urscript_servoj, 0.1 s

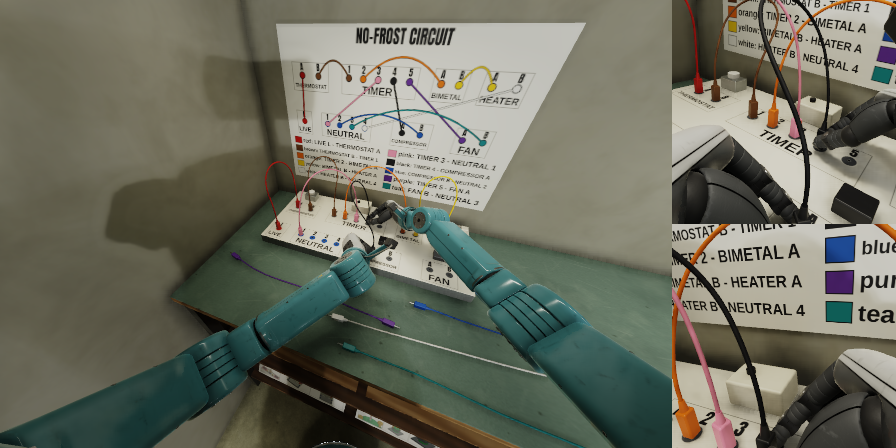R joints 61 9 -43 44 56 -32 37, 712 -51 47, 15 71 -69, 98 -18 3, 0, tips 19 37 124, 17 57 124, 7 45 63. L joints 39 0 -52 88 -17 -71 112, 576 -49 50, 45 -56 -69, -77 -64 1, 0, tips 15 -37 125, 17 -56 126, 7 -45 63. Torso joints 321. Base. Camera 143 8 525, 75 7 -66, 10 -100 0
servoj([1.0585, 0.1506, -0.7560, 0.7765, 0.9831, -0.5537, 0.6490]) # right
rq_move(255) # right
set_thumb([0.019, 0.037, 0.124]) # right
set_index([0.017, 0.057, 0.124]) # right
set_middle([0.007, 0.045, 0.063]) # right
servoj([0.6792, 0.0022, -0.9018, 1.5379, -0.2884, -1.2418, 1.9563]) # left
rq_move(255) # left
set_thumb([0.015, -0.037, 0.125]) # left
set_index([0.017, -0.056, 0.126]) # left
set_middle([0.007, -0.045, 0.063]) # left
set_torso([0.321])
set_base([0.000, 0.000, 0.0000])

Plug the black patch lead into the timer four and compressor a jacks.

servoj([1.0632, 0.1370, -0.7564, 0.7425, 0.9967, -0.5507, 0.6264]) # right
set_thumb([0.019, 0.065, 0.110]) # right
set_index([0.021, 0.030, 0.111]) # right
servoj([0.6796, -0.0025, -0.9050, 1.5159, -0.2852, -1.2372, 1.9561]) # left
rq_move(254) # left
set_thumb([0.019, -0.070, 0.109]) # left
set_index([0.022, -0.024, 0.109]) # left
set_middle([0.006, -0.045, 0.063]) # left
set_torso([0.320])
